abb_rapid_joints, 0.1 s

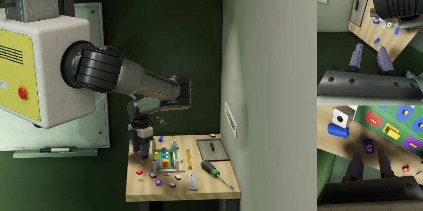R joints 66 -3 -110 66 74 -64 -98, 474 87 38, 0 0 -100, -9 -100 0, 34. L joints 24 21 -14 107 50 -88 84, 544 174 236, 38 -53 -76, -69 38 -61, 31. Torso joints 512. Base. Camera -758 -1237 884, 67 66 -34, 70 -72 -2
T_ROB_R: MoveAbsJ [66.1,-2.7,-109.7,65.7,74.1,-64.5,-98.4], vmax, fine, tool0;
T_ROB_R: g_MoveTo 33.7;
T_ROB_L: MoveAbsJ [23.6,20.9,-13.7,107.4,50.2,-87.8,83.6], vmax, fine, tool0;
T_ROB_L: g_MoveTo 31.2;
Set_torso [512.1];
Set_base [0.0,0.0,0.0];

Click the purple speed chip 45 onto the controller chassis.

T_ROB_R: MoveAbsJ [64.3,-3.4,-110.1,63.0,73.2,-62.9,-99.5], vmax, fine, tool0;
Set_base [0.1,0.0,0.0];
